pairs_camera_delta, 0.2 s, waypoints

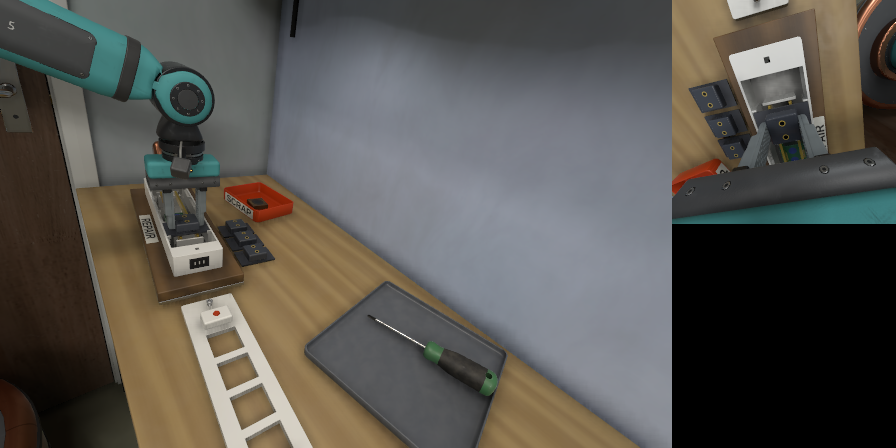R -284 -8 573, -19 87 45, -80 13 -58, 39. Camera 389, 19 -87 -45

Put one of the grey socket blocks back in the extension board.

position x=+0 y=+1 z=+1 rotation rx=-0.1 ry=-0.1 rz=+0.0 grip=+14
